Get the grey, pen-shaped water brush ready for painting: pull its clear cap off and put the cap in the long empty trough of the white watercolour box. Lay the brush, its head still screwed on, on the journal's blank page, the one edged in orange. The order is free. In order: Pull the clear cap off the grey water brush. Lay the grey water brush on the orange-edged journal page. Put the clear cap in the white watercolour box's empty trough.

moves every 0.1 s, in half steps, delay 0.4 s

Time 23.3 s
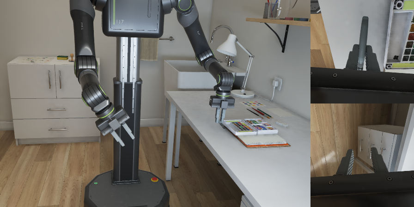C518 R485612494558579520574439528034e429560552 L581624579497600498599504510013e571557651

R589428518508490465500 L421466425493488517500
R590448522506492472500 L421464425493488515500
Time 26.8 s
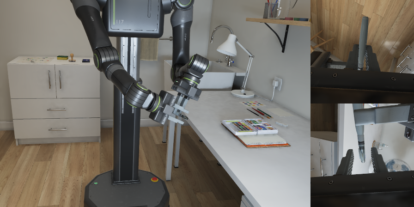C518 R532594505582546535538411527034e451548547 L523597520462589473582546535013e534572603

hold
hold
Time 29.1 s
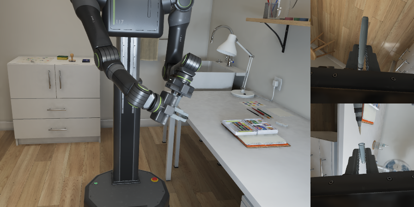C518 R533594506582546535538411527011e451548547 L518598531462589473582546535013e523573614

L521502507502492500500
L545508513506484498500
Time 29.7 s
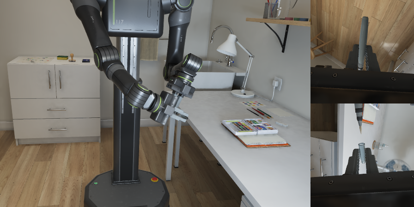C518 R532594506582546535538411527011e451548547 L521598532463589473580545540013e529573615

L602520527514466495500
L600520525514466495500
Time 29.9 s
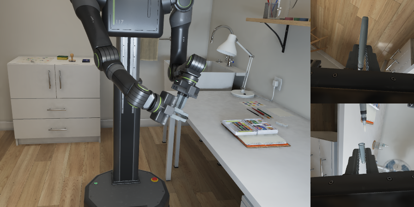C518 R532594505582546535538411527011e451548547 L530600534467591473576542549013e539573619

L600518525512464495500
L600518527512464495500
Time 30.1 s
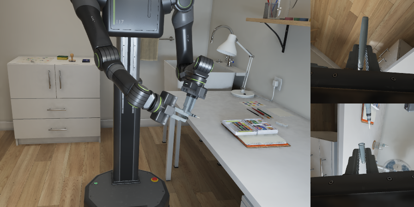C518 R533595506582546535538411527011e451548547 L542602537472592474570538561013e550571622

L602518529514466495500
L602518529514466495500
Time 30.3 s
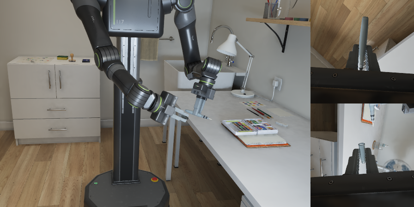C518 R533594506582546535538412527011e451548547 L553605540477594476562534571013e560568625

L600518527512466495500
L600518527512466495500
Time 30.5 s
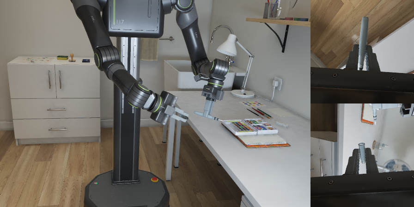C518 R533595505582546535538412527011e451548547 L564607543482596477551529581013e569564628

L600518527514466495500
L600518527514466495500
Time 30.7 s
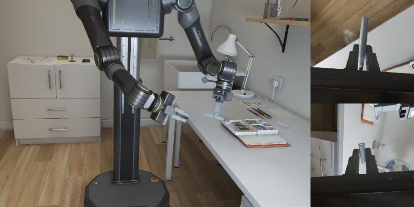C518 R533594506582546535538412527011e451548547 L576609546486597480541524588013e576560630

L600518529514466495500
L598518529512466493500
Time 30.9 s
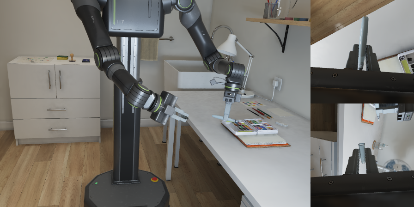C518 R533595506582546535538412527011e451548547 L588612549490598483529519594013e582555631

L598520529512466493500
L586536526512470495500
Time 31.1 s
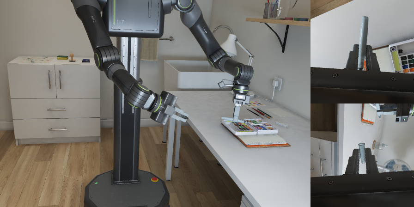C518 R533595506582546535538412527011e451548547 L599614552493599488516513598013e587552630

L569562519510476495500
L541574511506484498500
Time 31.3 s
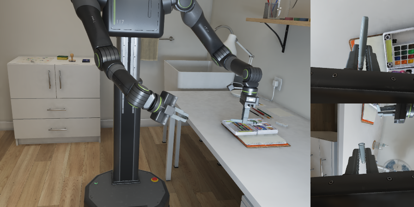C518 R533595505582546535538412527011e451548547 L610617555496600492503508600013e590549628

L514564505502494498500
L498544502
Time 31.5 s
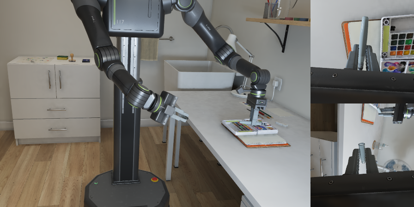C518 R533595506582546535538412527011e451548547 L621619558499600496490504599013e592547624

L494522502
L494508502500500500517
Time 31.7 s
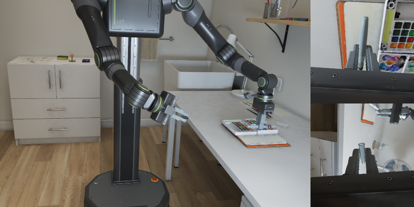C518 R533595506582546535538412527011e451548547 L628628560499600500482500598013e590549618

L496500502500500500500
L498498500
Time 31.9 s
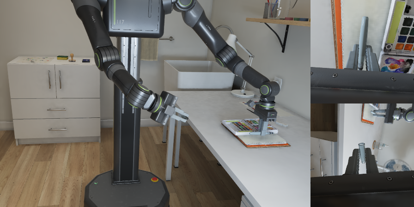C518 R533595505582546535538412527011e451548547 L630634560500600500481500598013e589551615

hold
hold
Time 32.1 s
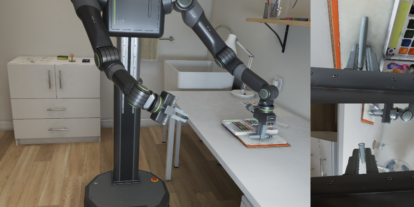C518 R533595505582546535538411527011e451548547 L629636561500600500481500598013e588551614

hold
hold
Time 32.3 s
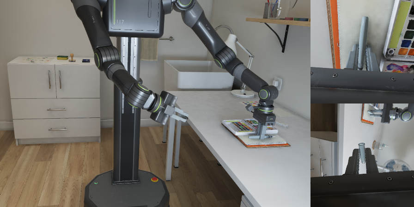C518 R533595506582546535538411527011e451548547 L629636561500600500481500598013e588551614

hold
hold
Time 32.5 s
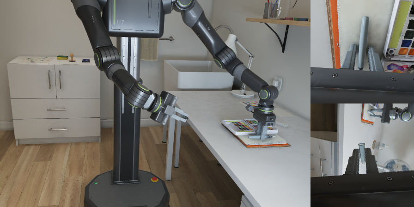C518 R533595505582546535538411527011e451548547 L629636561500600500481500598030e588551614

hold
L496496502
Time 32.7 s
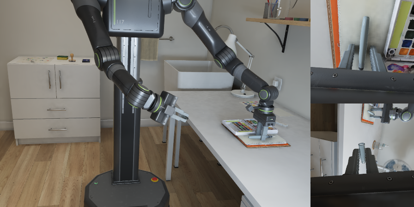C518 R533595506582546535538411527011e451548547 L629636561500600500481500598030e588551614

hold
hold
L498496502
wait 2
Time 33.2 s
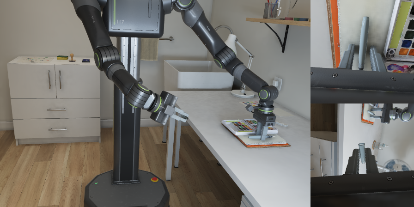C518 R533595506582546535538411527011e451548547 L629636561500600500481500598030e588551614

L498482502
L496462502
L492436499
L481418493498500502534
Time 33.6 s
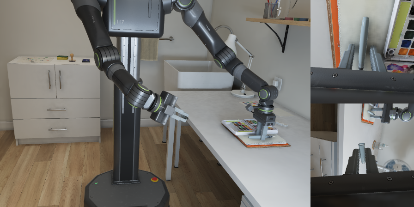C518 R533595506582546535538411527011e451548547 L629636561500600500481500598030e588551614

L459416481496498506500
L434428469497494508500
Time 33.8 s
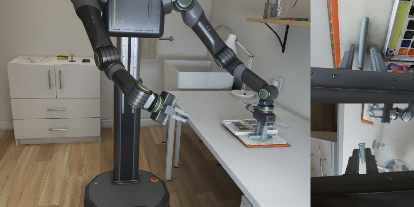C518 R533595505582546535538411527011e451548547 L629634560500600500481500598030e589550616

L417444458495494510500
L408454452495494512500
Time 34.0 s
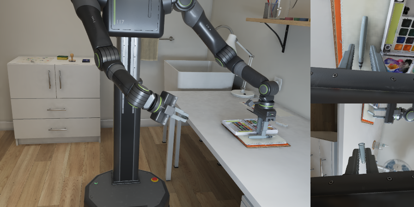C518 R533595506582546535538411527011e451548547 L628626560500600500481500598030e592548621

L406458452493494515500
L406460452493494515500
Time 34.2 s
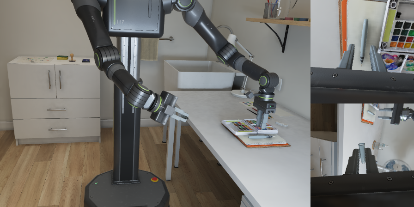C518 R533594506582546535538411527011e451548547 L623617557497600498480501598030e593547623

L408460452495492512500
L408458452495492512500
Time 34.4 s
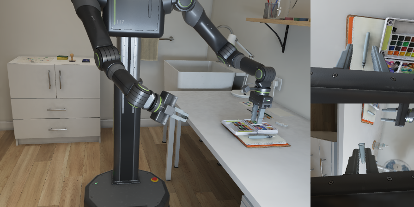C518 R533595506582546535538411527011e451548547 L614612552494600496477502597051e592548622

L406458452493494513500
L406458452493494513500
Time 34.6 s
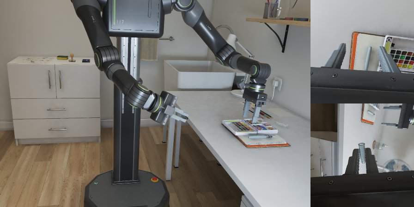C518 R533595505582546535538411527011e451548547 L604607546489599493475504597064e589550620

L408458452493494513500
L409460454493494513500
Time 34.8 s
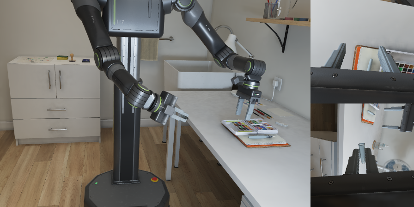C518 R533595506582546535538411527011e451548547 L594603541484598491471504596064e586553617

L406458452493494513500
L408458452495494512500
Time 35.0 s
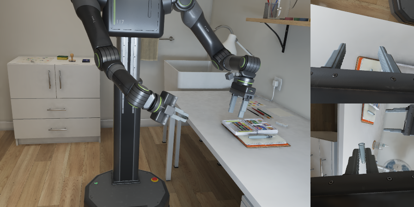C518 R533595505582546535538411527011e451548547 L584599535480597488469505595064e583556613

L408458452495494512500
L408460452493494513500
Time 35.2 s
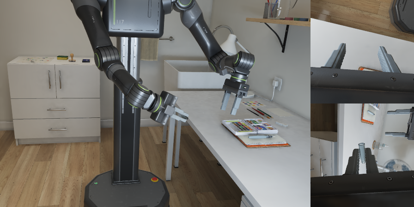C518 R533595505582546535538411527011e451548547 L574594530476596485466507594064e578558608

L406466452493494513500
L408480452493494513500
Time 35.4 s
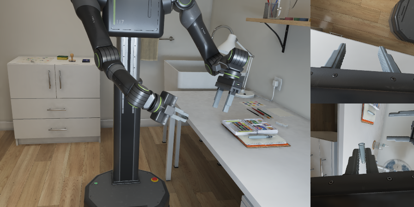C518 R533595506582546535538411527011e451548547 L564590524472594482464507593064e572561602

L419518456495496508500
L433552463498496504500
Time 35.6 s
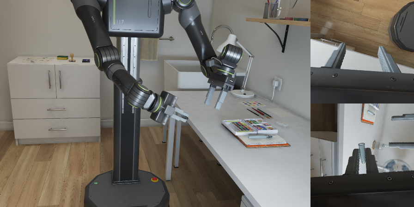C518 R533595505582546535538411527011e451548547 L554585518468592479461507592064e565563596

L456554477
L477538488498500500500
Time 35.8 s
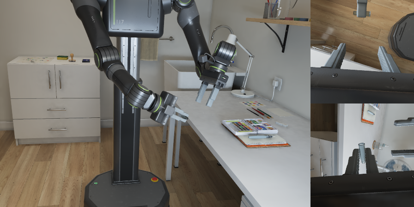C518 R533595505582546535538411527011e451548547 L544582513464590476459508591064e557564591

L488524495
L492514499
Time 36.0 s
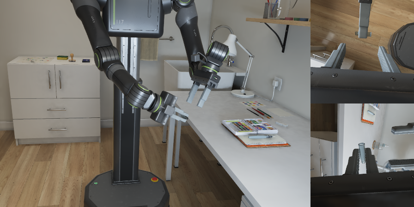C518 R533595505582546535538411527011e451548547 L535586508462589474457508590064e548566589

hold
L498500502
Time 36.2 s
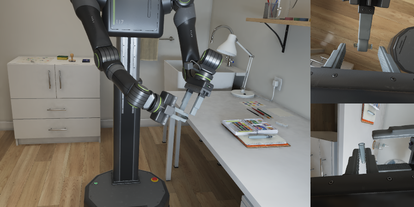C518 R532595505582546535538411527011e451548547 L532592505462589474456508590064e545567589

L498498502500500500473
hold
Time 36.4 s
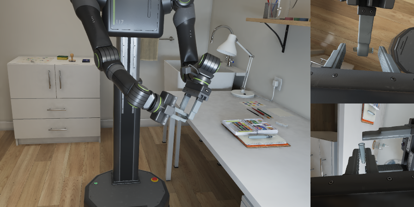C518 R533595506582546535538411527011e451548547 L530594504462589474457508590064e543567589

hold
hold
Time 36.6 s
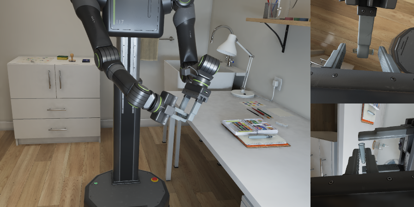C518 R533595506582546535538411527011e451548547 L530595504462589473457508590064e543567589

hold
hold
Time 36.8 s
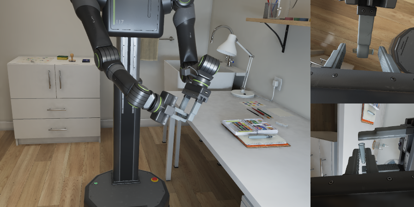C518 R533595506582546535538411527011e451548547 L530595504462589474457508590064e544567589

hold
L498498500500500500494
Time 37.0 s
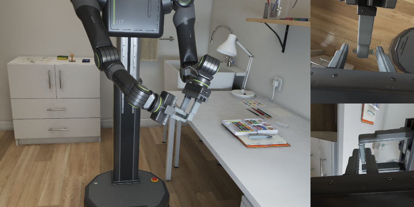C518 R533594505582546535538412527011e451548547 L530595505462589474457508590041e544567589

hold
hold
R496496504500498500539
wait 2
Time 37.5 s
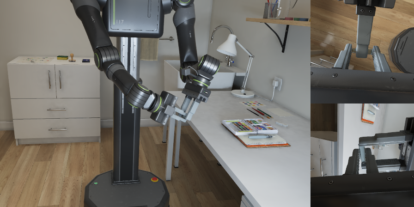C518 R533595505582546535538412527011e451548547 L530595505462589474457508590040e544567589

hold
hold
hold
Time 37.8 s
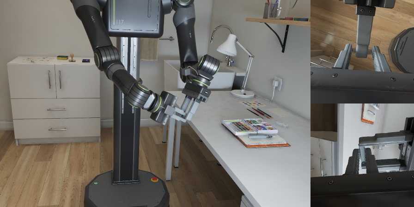C518 R533594505581546535538412527011e451548546 L530594504461589474456508590040e544567589

hold
hold
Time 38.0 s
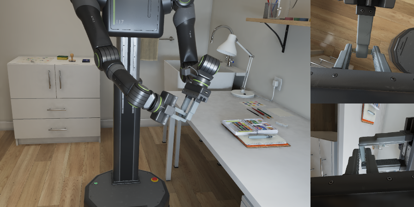C518 R533594505581546535538412527020e451548546 L530594504462589474457508590040e544567589

L504498506
L517500511
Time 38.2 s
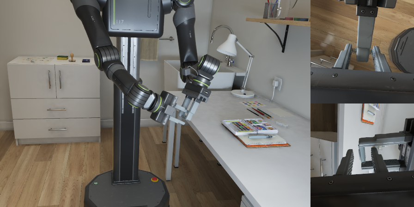C518 R533594505581546536538412527048e451548546 L530595504462589474457508590040e544567589

L536504526500500498500
R498498504 L553510544502502496500
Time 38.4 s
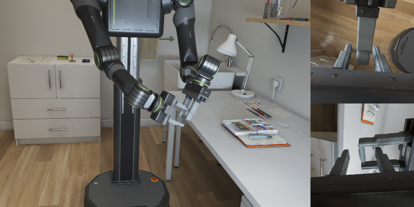C518 R533594505581546536538412527050e451548546 L530595504462589474457508590040e544567589

L564516562503504492500
L565520574505506490500
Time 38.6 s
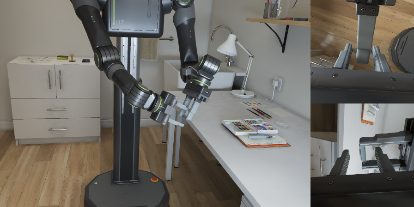C518 R533594505581546536538412527050e451548546 L532595505462589474457508590040e545567590

L564522580507506487500
L564522580507506487500
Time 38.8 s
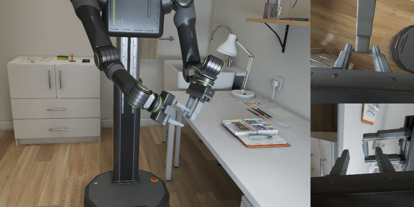C518 R533594505581546536538412527050e451548546 L538596510463589475457508590040e550567594

L564522580507506487500
L566524580507506487500
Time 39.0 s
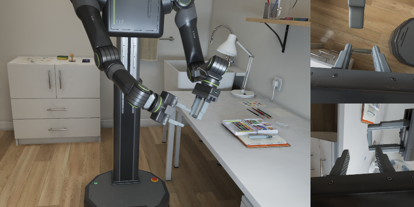C518 R533594506581546536538412527050e451548546 L546598518466591477460508591040e556567601

L566524580507508487500
L566522580507508487500
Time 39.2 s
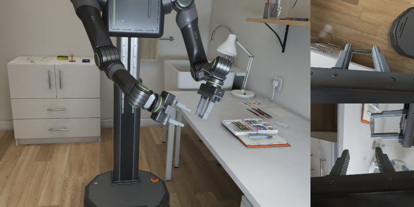C518 R533594506581546536538412527050e451548546 L553601527470593480462507592040e561567608

L564522580507506487500
L566522582507506485500
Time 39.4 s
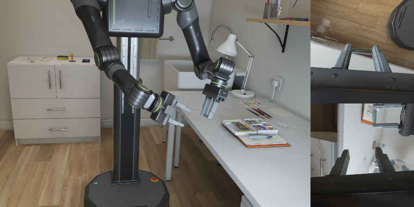C518 R533594505581546536538412527050e451548546 L560604535474595483464506593040e567565616

L566522580505506486500
L564522580505506488500
